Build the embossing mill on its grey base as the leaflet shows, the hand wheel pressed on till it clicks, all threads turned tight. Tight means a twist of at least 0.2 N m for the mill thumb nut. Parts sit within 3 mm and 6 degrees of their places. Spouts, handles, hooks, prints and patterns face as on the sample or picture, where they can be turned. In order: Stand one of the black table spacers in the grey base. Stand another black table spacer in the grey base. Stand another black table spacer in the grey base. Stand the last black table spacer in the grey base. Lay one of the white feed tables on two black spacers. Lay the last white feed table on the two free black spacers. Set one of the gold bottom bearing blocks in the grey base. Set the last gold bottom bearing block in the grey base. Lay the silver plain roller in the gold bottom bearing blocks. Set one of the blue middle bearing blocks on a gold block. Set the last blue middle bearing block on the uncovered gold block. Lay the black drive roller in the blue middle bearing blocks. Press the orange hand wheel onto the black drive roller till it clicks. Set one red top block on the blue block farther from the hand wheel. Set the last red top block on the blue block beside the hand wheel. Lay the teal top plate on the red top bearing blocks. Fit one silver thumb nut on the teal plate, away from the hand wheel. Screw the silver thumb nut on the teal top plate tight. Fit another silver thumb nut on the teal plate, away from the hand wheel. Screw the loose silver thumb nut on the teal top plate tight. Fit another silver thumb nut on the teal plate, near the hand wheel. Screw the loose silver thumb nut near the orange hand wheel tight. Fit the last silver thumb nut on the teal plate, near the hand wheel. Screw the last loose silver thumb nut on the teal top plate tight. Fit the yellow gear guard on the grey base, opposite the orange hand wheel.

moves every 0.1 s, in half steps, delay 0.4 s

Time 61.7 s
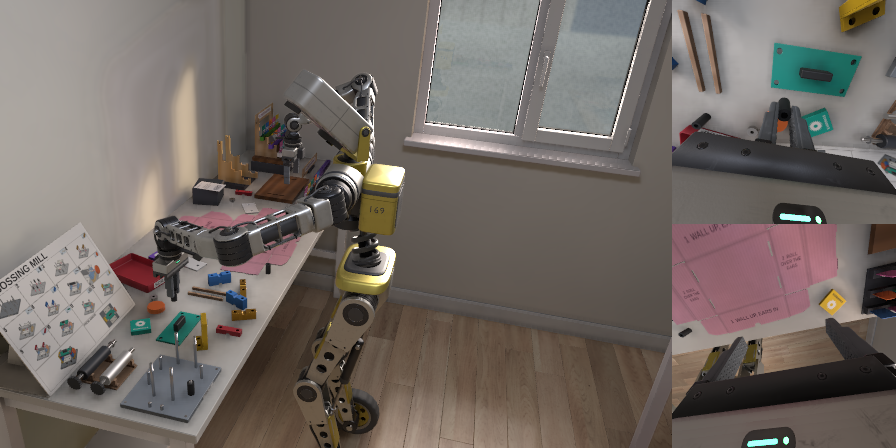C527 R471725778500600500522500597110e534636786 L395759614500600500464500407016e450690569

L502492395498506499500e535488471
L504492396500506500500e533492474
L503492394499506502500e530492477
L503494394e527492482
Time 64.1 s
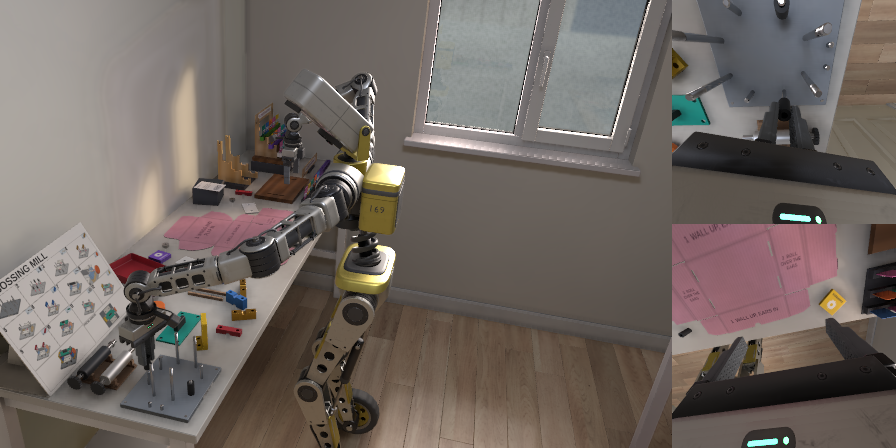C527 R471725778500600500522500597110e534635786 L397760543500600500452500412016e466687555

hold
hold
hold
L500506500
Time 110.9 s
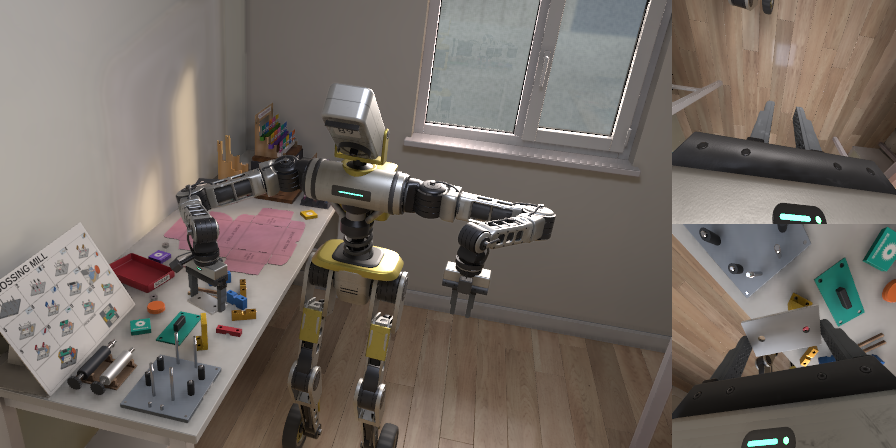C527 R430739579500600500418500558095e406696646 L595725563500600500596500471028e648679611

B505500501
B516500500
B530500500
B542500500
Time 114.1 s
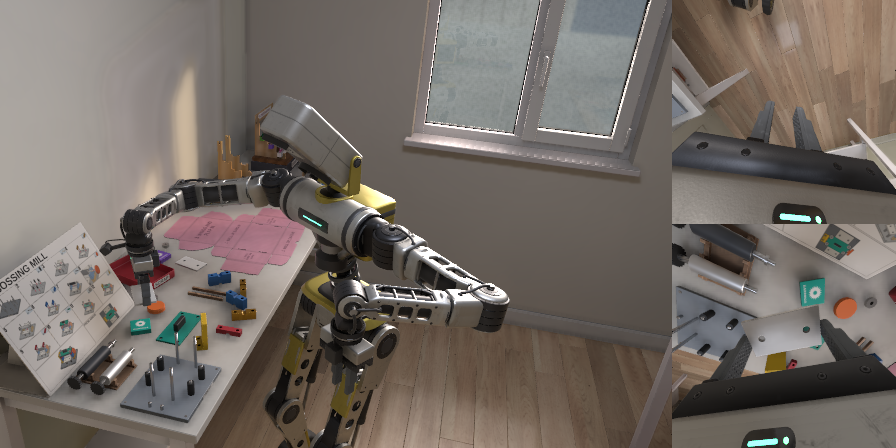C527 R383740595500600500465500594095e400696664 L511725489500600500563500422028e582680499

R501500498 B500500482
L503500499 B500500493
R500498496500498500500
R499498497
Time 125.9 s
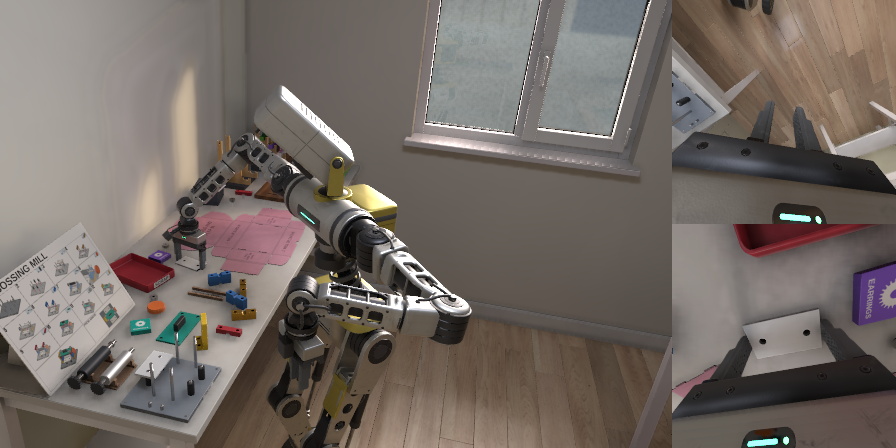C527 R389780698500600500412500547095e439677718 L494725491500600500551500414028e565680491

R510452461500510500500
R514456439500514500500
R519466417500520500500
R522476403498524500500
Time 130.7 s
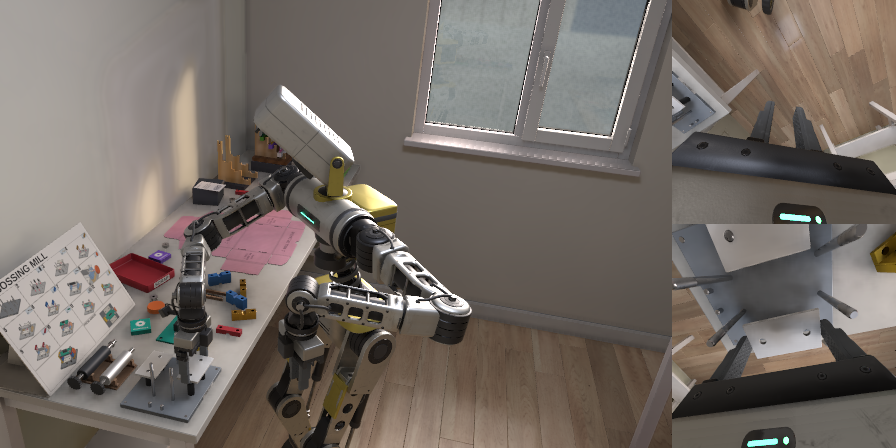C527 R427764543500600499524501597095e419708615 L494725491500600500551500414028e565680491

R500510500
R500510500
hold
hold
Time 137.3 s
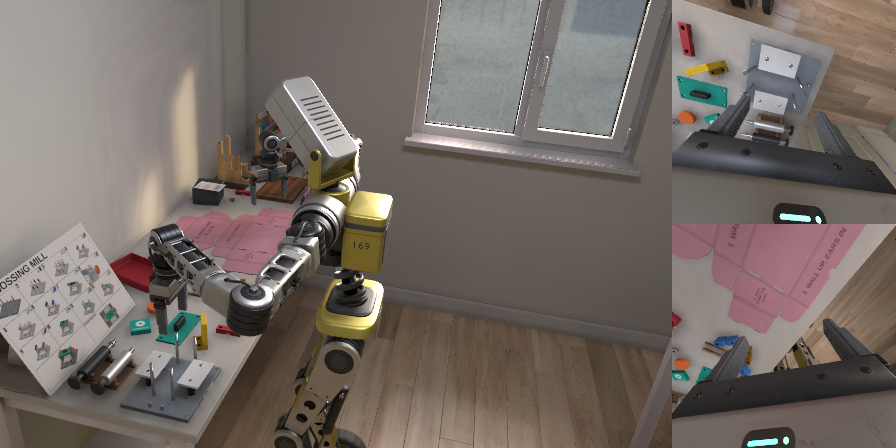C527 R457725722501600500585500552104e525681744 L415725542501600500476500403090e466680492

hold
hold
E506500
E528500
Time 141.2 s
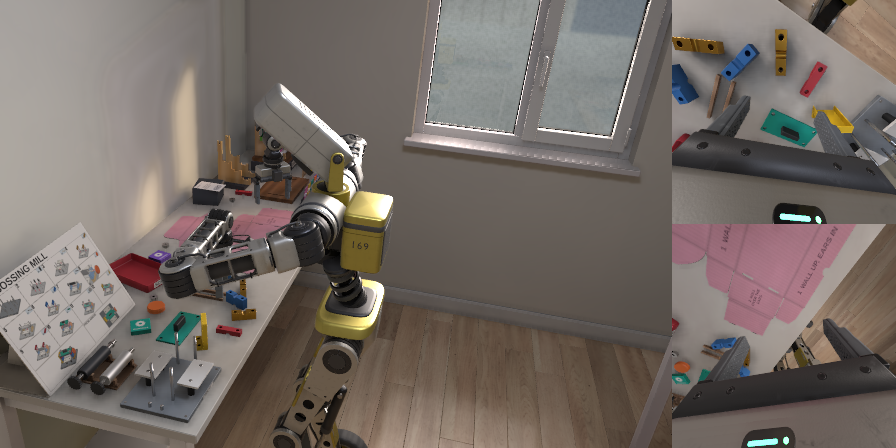C527 R458725722501600500586499551104e526681744 L433752623500600499504499400090e419700555

L519528583502492500500
L517524569502494500500
L512516548502496500500
L506510529
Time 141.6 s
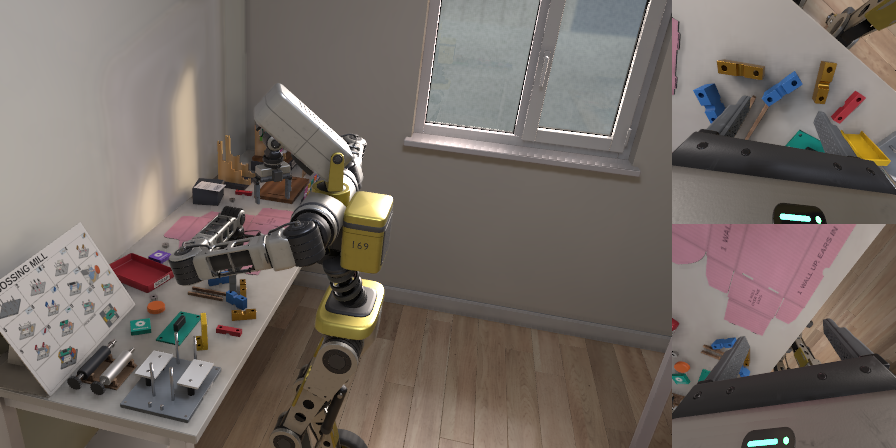C527 R458725722501600500586499551104e526681744 L438759644500600499511499401090e422705577

L502504512500498500500
hold
L500500500
hold
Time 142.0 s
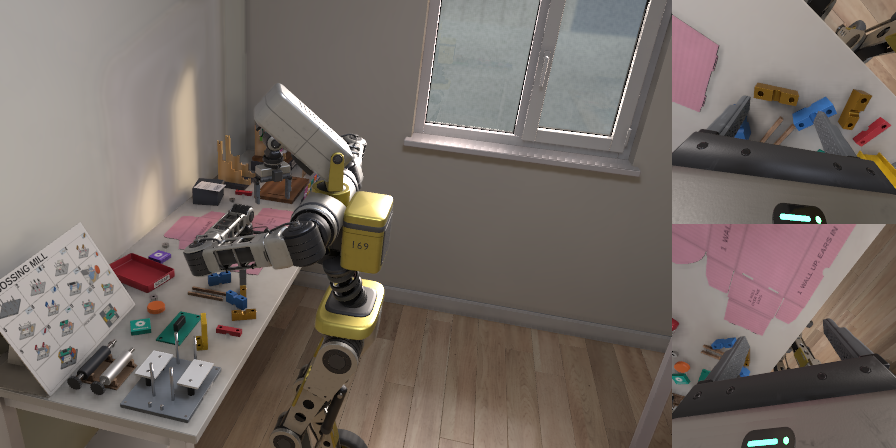C527 R458725723501600500586499551104e526681744 L441764657500600500515500401090e426707587

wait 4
L498504502
L496510501
L494522501
L494530503502500500500
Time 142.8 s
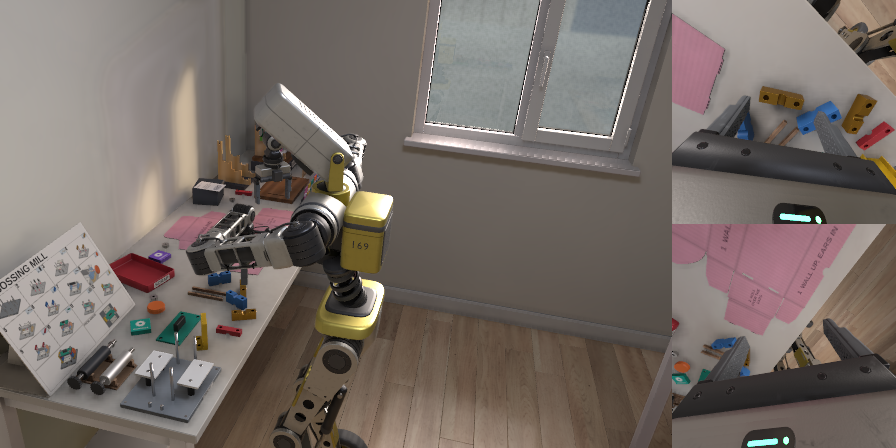C527 R458725722501600500586499551104e526681744 L442764659500600500516500401090e427707588

L496534501e504510501
L498536500e504508501
L500528500
L500518500
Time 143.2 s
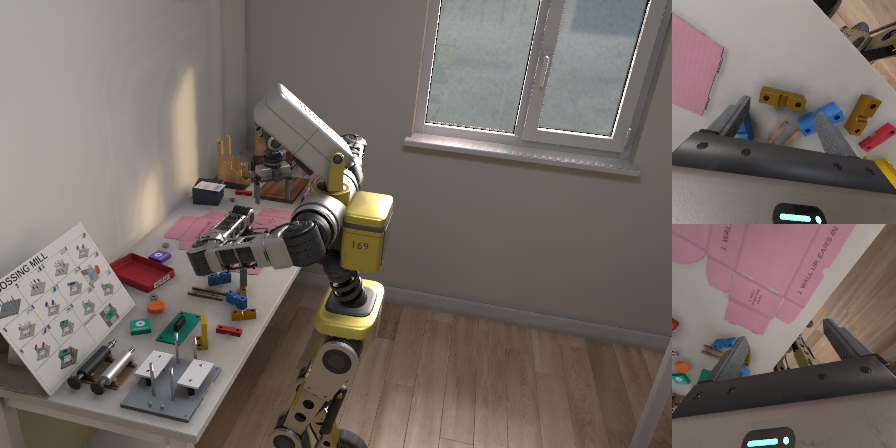C527 R458725722501600500586499551104e526681744 L440768659500600500516500401090e428709588

L500508500
hold
L500500500
L500500500500500502472
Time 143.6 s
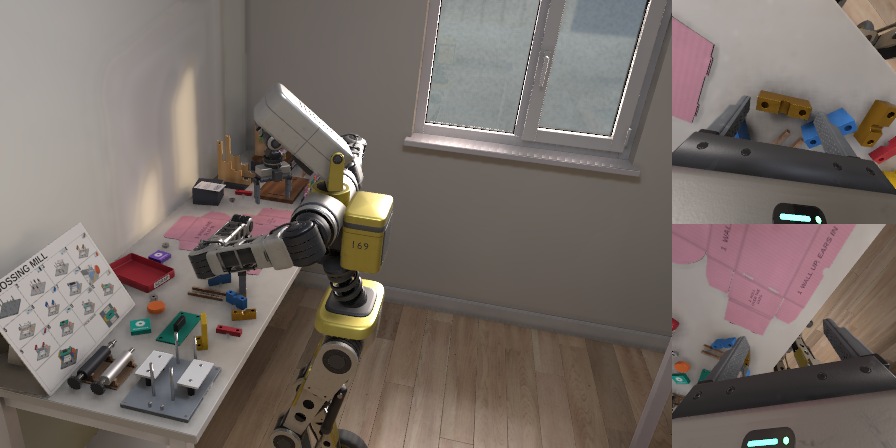C527 R458725722501600500586499551104e526681744 L440774659500600501516500401090e428711588

hold
L500500500500500500500
hold
hold
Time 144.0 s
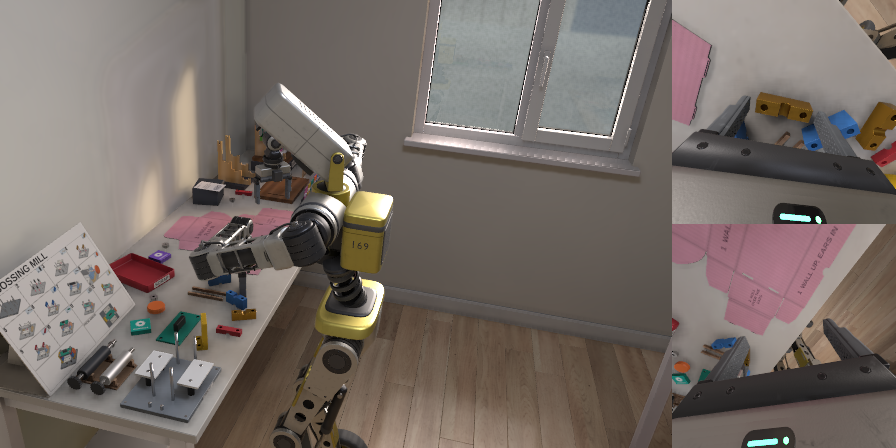C527 R458725722501600500586499551104e526681744 L440775659500600501516501401081e429711588

hold
L500490500
L500478500
L500460502
L500444498
L497434490500504500500
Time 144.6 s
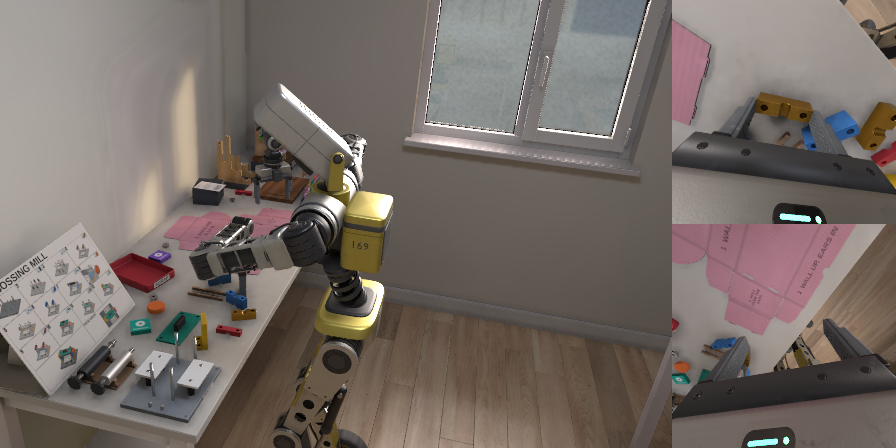C527 R458725722501600500586499551104e526681744 L440775659500600500516500401074e428711588

L493434477500510500500
L490444456500520500500
L485458435500528500500e472472440
L481472419498536500500e474476422
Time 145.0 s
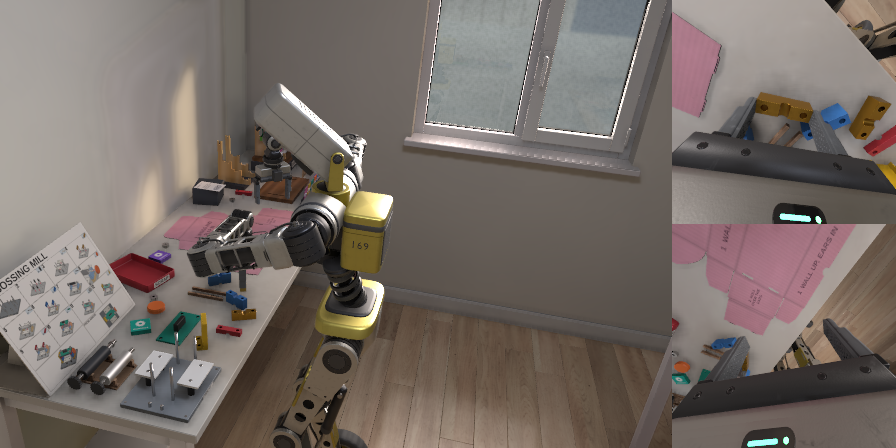C527 R458725723501600500586499551104e526681744 L440765659500600501515501401074e426706587

L477480406498542500500e480480408
L475482402500544500500e486480397
L477484402500544500500e494480398
L477484402498542500500e502478399
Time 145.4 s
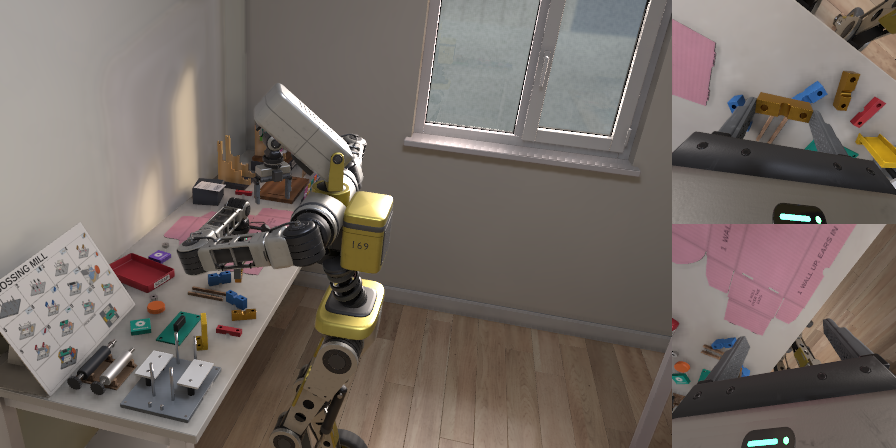C527 R458725723501600500586499551104e526681744 L438755650499600501502501400074e422702579

L477484402498542500500e510476398
L475484402500544500500
L475484400500544500500
L477482402498544500500
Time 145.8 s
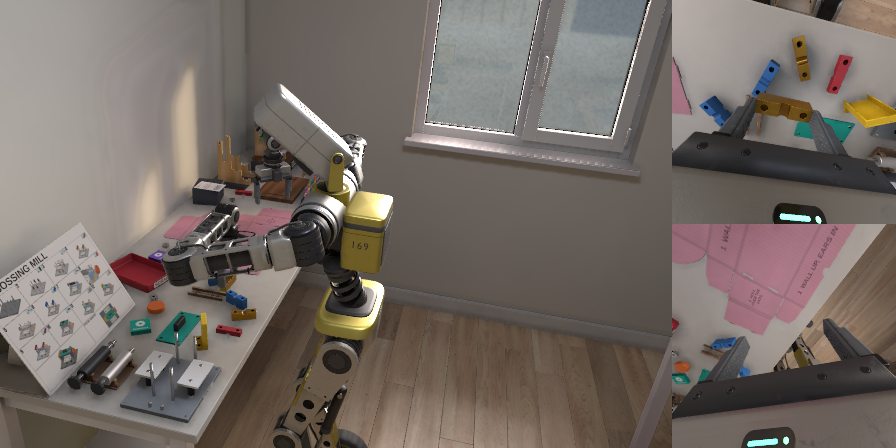C527 R458725722501600500586499551104e526681744 L433751629499600501469501405074e419698557

L477482404498544500500
L477484402500544500500
L477484402500544500500
L475482402498544500500
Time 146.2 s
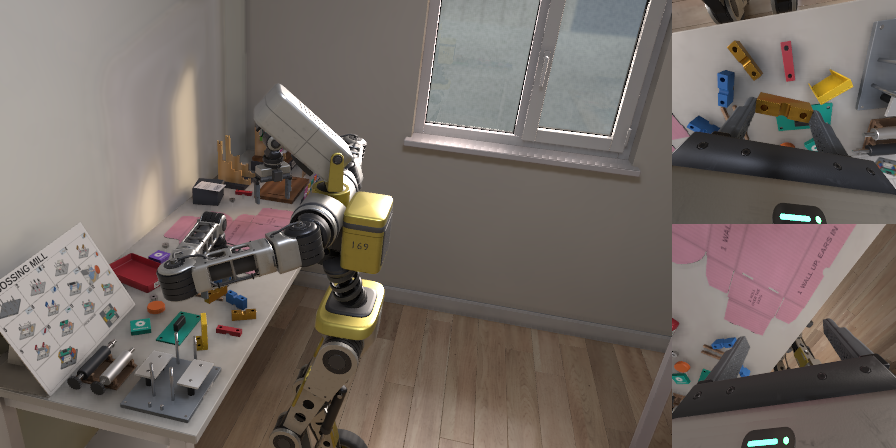C527 R458725722501600500586499551104e526681744 L427748607500600501440501420074e423693534

L475482402498544500500
L477484402500544500500
L477484402500544500500
L475482402500544502500
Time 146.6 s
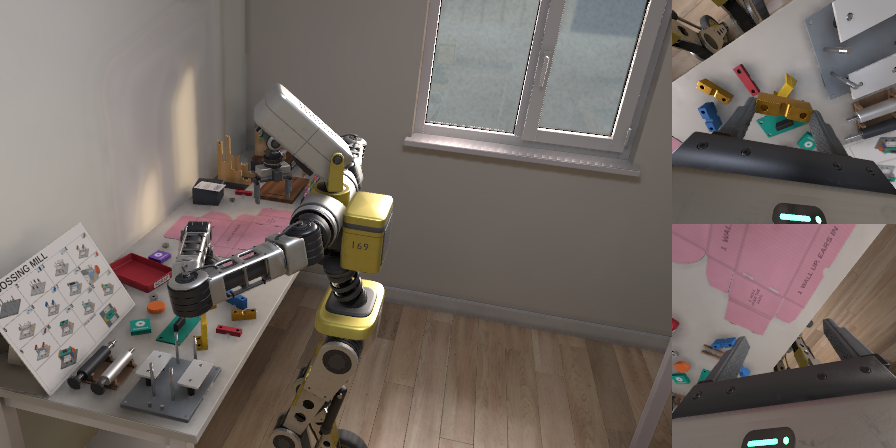C527 R458725722501600500586499551104e526681744 L422744582500600501415501448074e439687509

L477482402500544502500
L477484404498544500500
L477486406498542500500
L481496419500536500500
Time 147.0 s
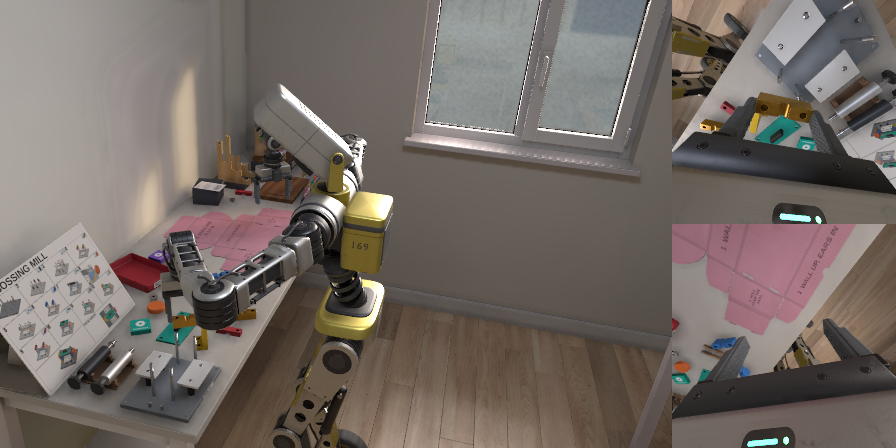C527 R458725722501600500586499551104e526681744 L416740560501600501402501479074e455683497

L485508435500530500500
L490520458500522502500
L493528475500512502500
L497524490
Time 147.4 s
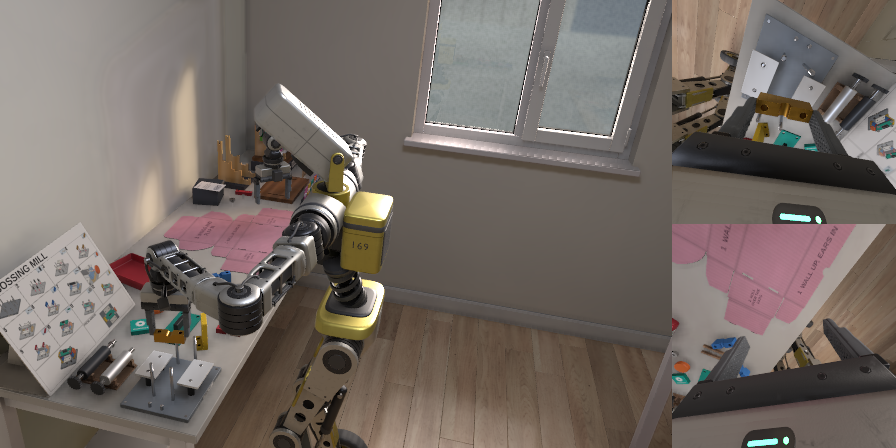C527 R458725722501600500586499551104e526681744 L411737539501600500401501510074e467681492

L500518498
hold
hold
hold
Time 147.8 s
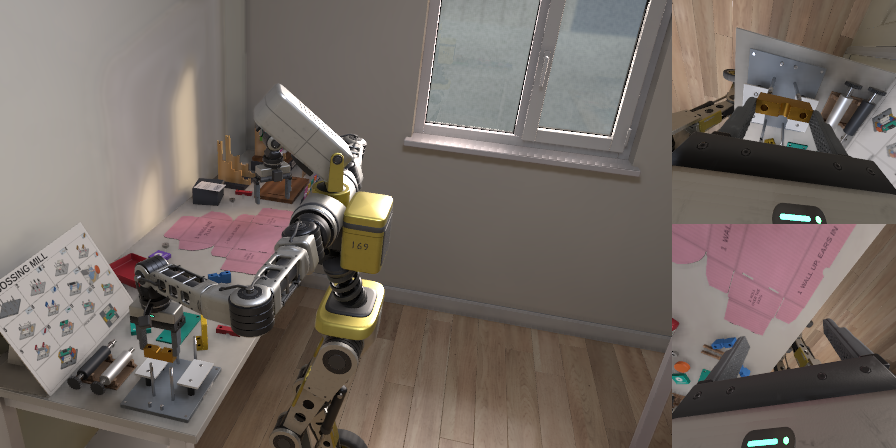C527 R458725722501600500586499551104e526681744 L409742531500600501403500524074e469680491

hold
hold
hold
hold
L500500502
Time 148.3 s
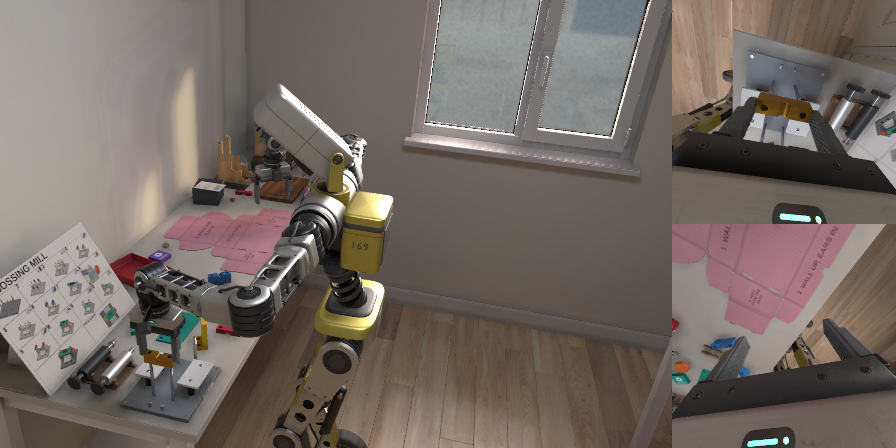C527 R458725722501600500586499551104e526681744 L409744531500600501403500524074e469681491

L499504504498502500500
L499506504
L500508502
L500510502500500498500
L500510502
L502510500
L502510498
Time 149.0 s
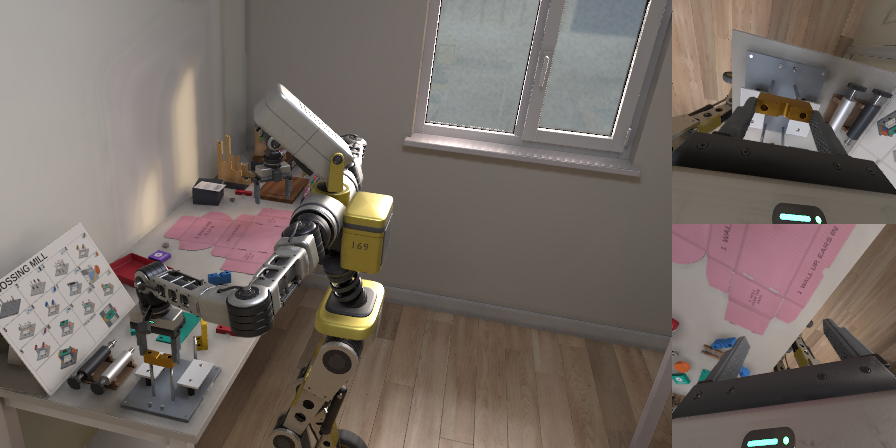C527 R458725722501600500586499551104e526681744 L409745531500600500403500525074e468681491

L500508500
L498508500
L500508500
L500508500
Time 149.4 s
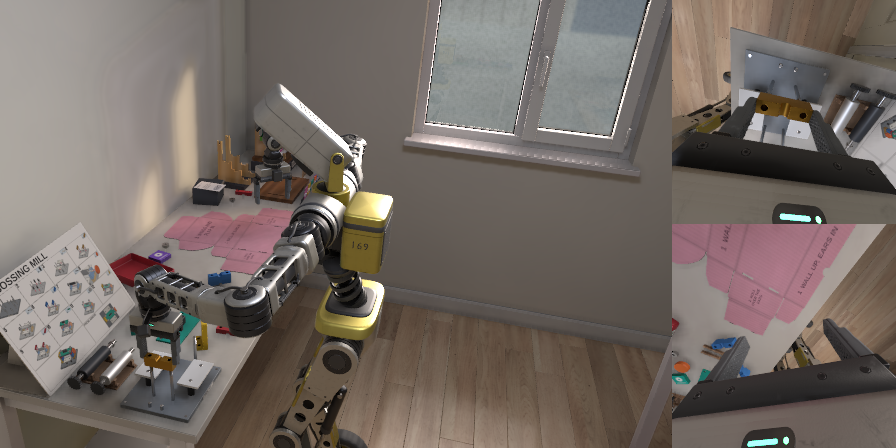C527 R458725722501600500586499551104e526681744 L409748531501600500403501525074e467681491

L500510500
L500510500
L500508500
L500508500
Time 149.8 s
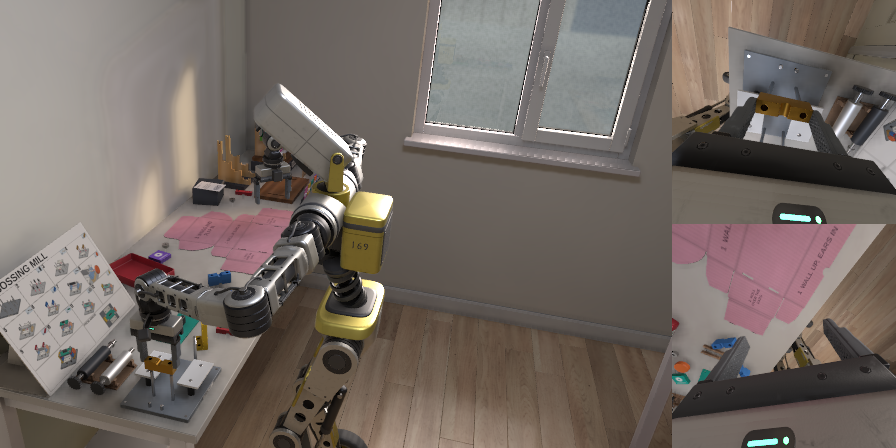C527 R458725722501600500586499551104e526681744 L409750531501600500403501525074e467682491

L502508500
L502508500
hold
L500500500
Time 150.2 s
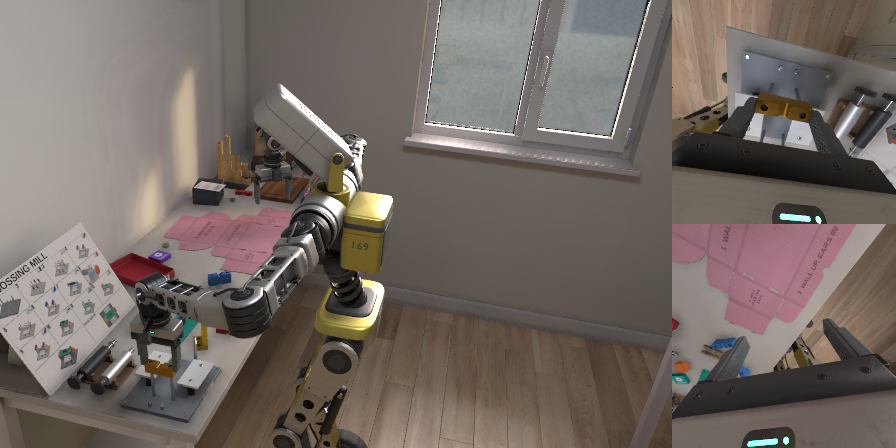C527 R458725722501600500586499551104e526681744 L409752531501600500403501525074e467682492

hold
hold
hold
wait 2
L504500499
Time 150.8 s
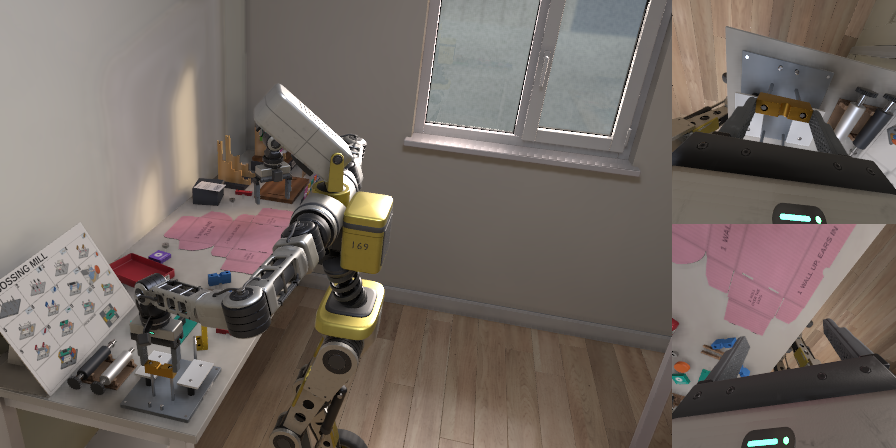C527 R458725722501600500586499551104e526681744 L409753531501600500403501525074e466682492

L506502499
L504506499
L502508500
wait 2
L502506498
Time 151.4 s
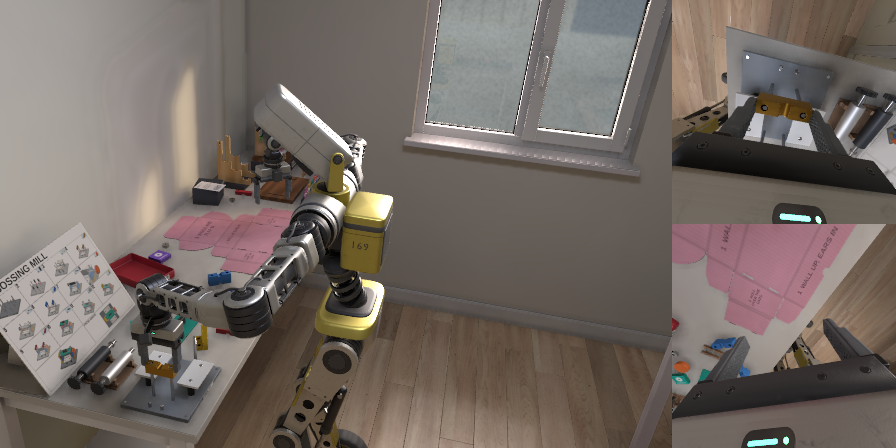C527 R458725723501600500586499551104e526681744 L409753531501600500403501525074e467682491

L504504499
L504504501
L504504503
hold
L501504504
L498502502
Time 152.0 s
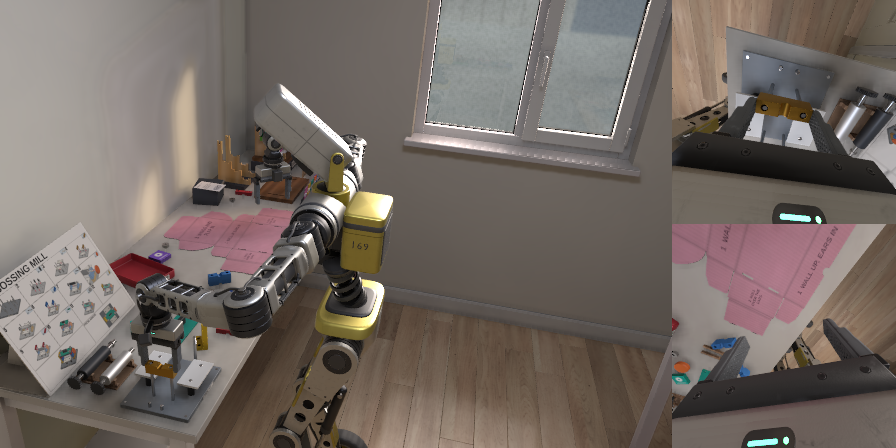C527 R458725722501600500586499551104e526681744 L409753531501600500403501525074e467682491

L498498500
L498498498
L499498496
L501498496
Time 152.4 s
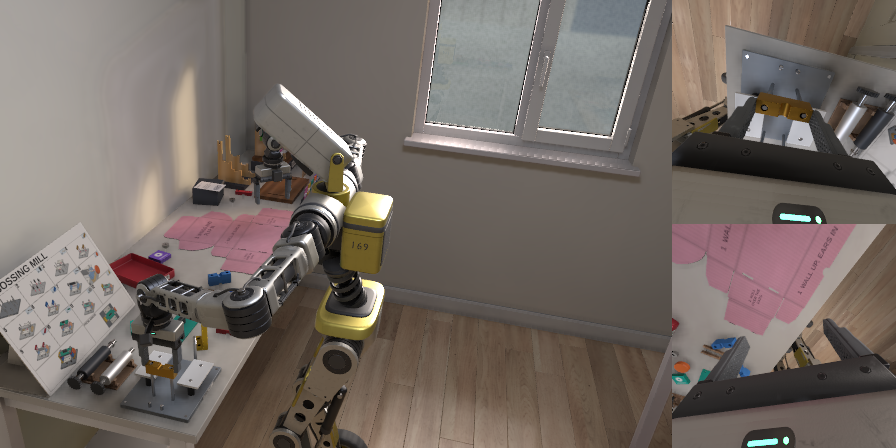C527 R458725722501600500586499551104e526681744 L409753532501600500403501525074e467682492

L503498496
L505498497
L504498499
L502500500
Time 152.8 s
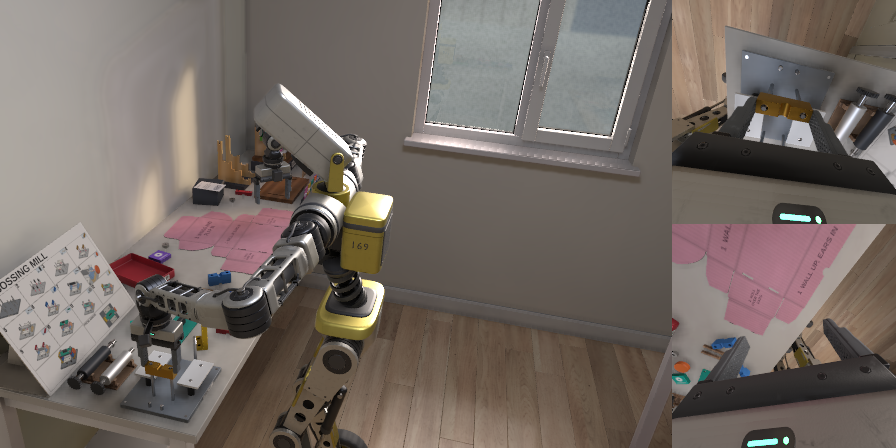C527 R458725723501600500586499551104e526681744 L409753531501600500403501525074e467682492

L502502500
L500502500
hold
hold
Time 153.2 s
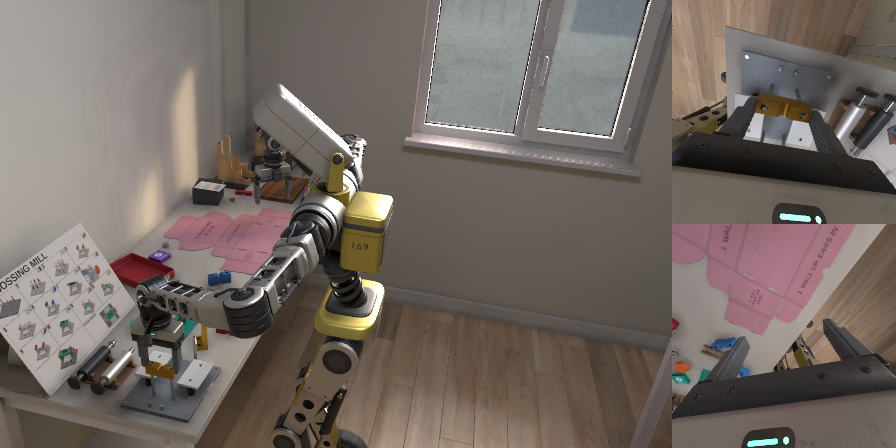C527 R458725722501600500586499551104e526681744 L409753531501600500403501525074e467682491

hold
L502506500
L502514500
L500526500
L500534498
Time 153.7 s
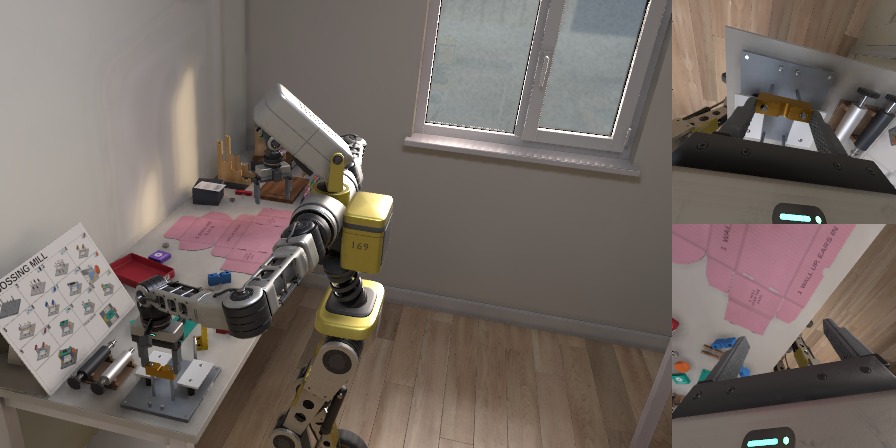C527 R458725722501600500586499551104e526681744 L409754531501600500403501525074e467682492

L500536498500498502500
L500536500
L500538500
L500536500
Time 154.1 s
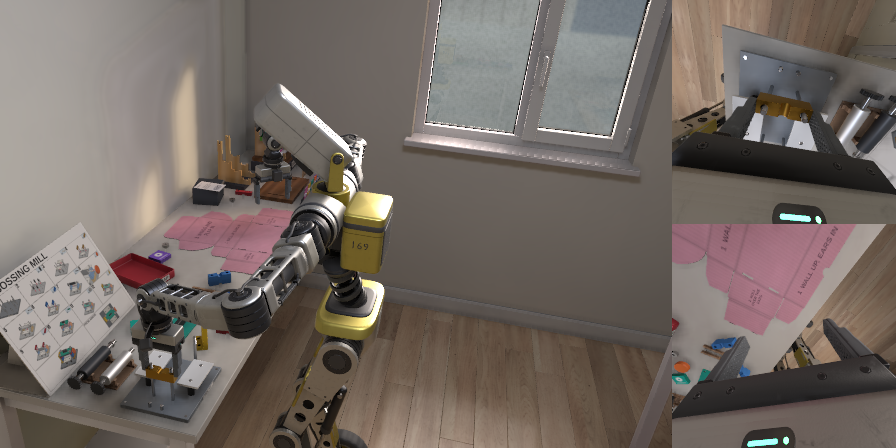C527 R458725722501600500586499551104e526681744 L409757531501600500403501525074e466683492

L500530500
L500524500
L500516500
L500508500
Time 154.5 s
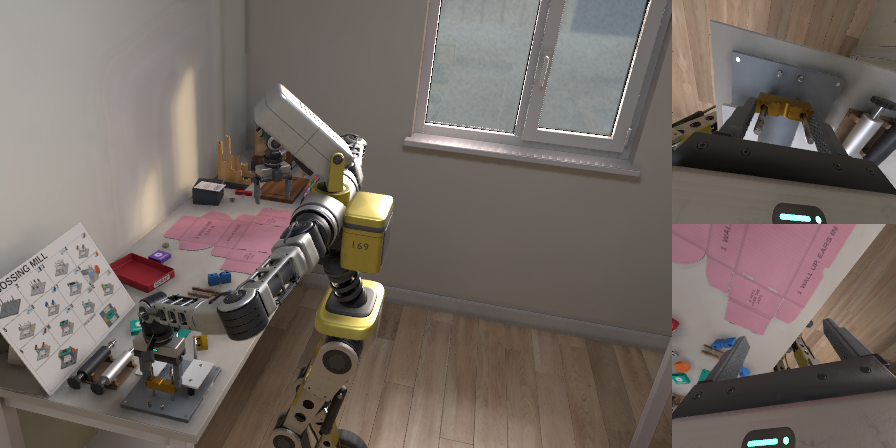C527 R458725722501600500586499551104e526681744 L409766531500600500403500524074e464684493

hold
hold
L500502500500500500510
L500502500500500500508
